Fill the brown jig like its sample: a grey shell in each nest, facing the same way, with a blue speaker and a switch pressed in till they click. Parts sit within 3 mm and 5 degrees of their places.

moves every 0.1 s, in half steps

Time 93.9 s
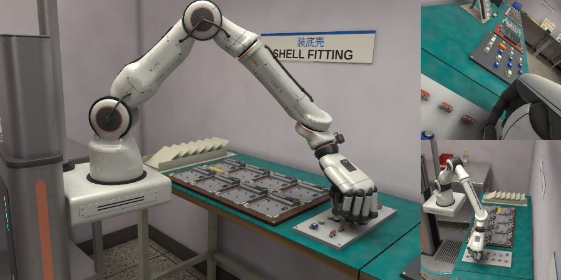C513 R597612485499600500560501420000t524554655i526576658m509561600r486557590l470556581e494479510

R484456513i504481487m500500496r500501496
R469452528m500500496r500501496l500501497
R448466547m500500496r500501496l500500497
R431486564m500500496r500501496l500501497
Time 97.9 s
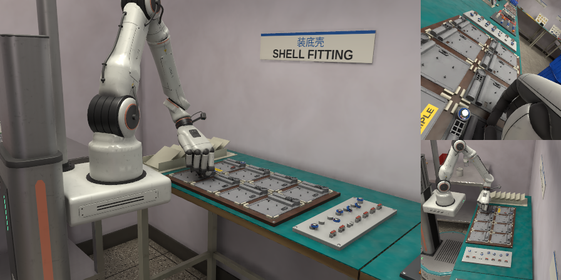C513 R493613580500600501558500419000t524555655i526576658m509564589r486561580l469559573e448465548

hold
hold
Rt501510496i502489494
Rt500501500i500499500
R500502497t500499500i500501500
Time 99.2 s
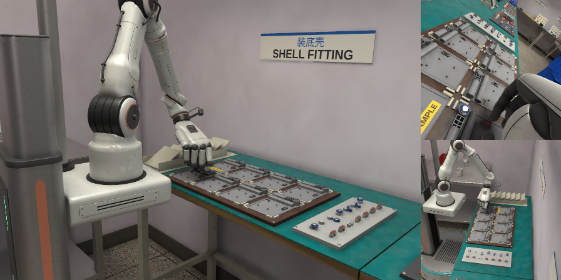C513 R490609584500600500559500419010t524544655i525589657m509562601r486557588l469557579e446464547

R495514504m500500503r500500503l501500502
R499520498m500500503r500500503l501500502
R500528497r500500503l501500502
R499538498m500500502r500500503l500500502
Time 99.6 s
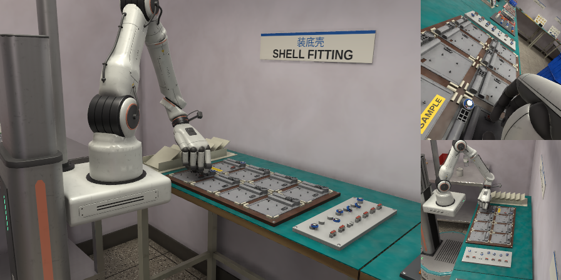C513 R489613584501600499558499419008t524545655i526586653m509562604r486557591l470557581e447466551

R500544500l500500502
R499518498i498506508l500499502
R497488500i498506510
R491476495i497509511l501499501
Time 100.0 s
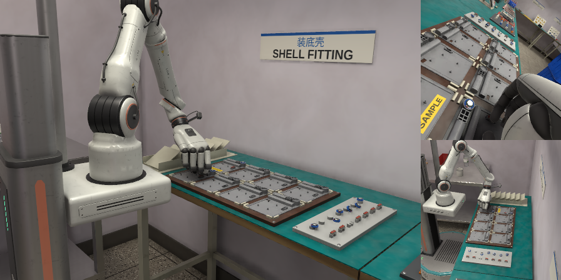C513 R489612585501600499558499419007t524545655i526586654m509561605r486557594l469556584e446466550

R487472487i498508508
R490478490i499502502
Ri500498497
R502498499i501496496
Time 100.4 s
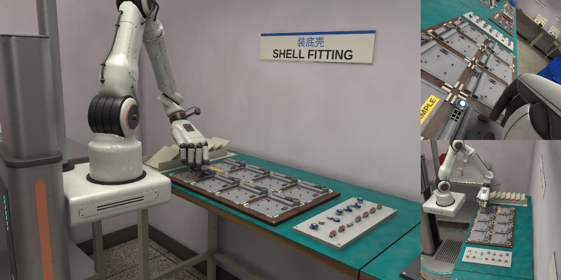C513 R487608583500600500559500419011t524545655i524591660m509562605r486557594l470555584e445463546

Ri501497497
hold
hold
R505482496t500496500i499504500
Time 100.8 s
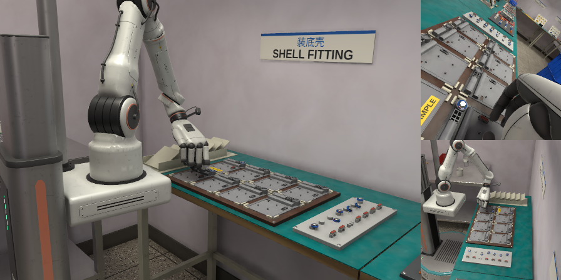C513 R488608583500600500558500419009t524545655i525589657m509562605r486557594l470555584e445463546

R515466490
R544468477
R570482466500498500500
R591492459i500500499
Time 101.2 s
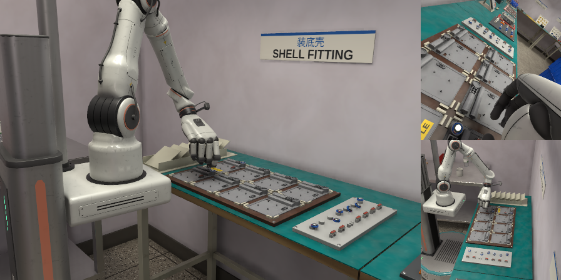C513 R499603578499600500559501419015t524541655i524593657m509562605r486557594l470555584e446461540

R600496455499498498500
R603498452
R600500452500498497500
R599500453499496496500
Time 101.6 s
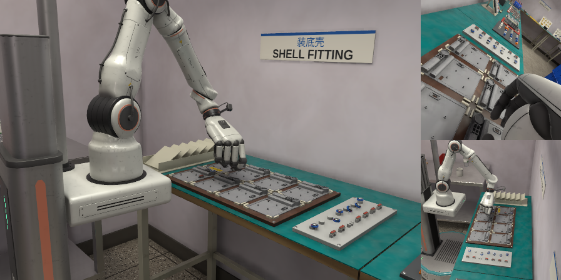C513 R520603569498600501561502420015t524540655i524593656m509562605r486557594l470555584e453462537

R603500452
R604498454499498496500
R603498452
R603498452497498497500
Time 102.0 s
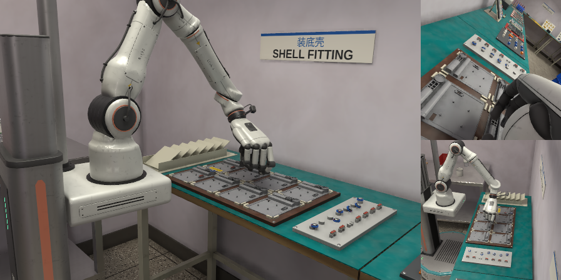C513 R543602559498600500562501422015t524541655i524593656m509562605r486557594l470555584e462464535

R600500452497496497500
R599500453
R603500452499498496500
R600498455499498496500
